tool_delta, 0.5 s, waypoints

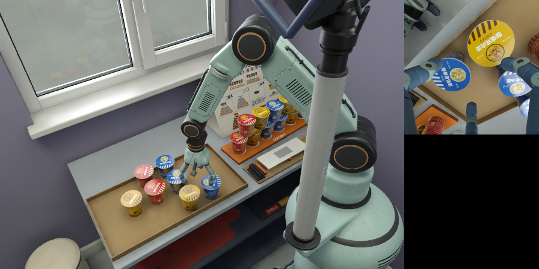R -50 881 803, 1 100 1, -80 0 60, 91, tips 0 -54 146, 47 27 146, -46 27 146. Base. Camera 1014, -3 65 76, 100 4 0

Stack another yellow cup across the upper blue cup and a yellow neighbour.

R550507514499502506501t500500500i500500500m500500500
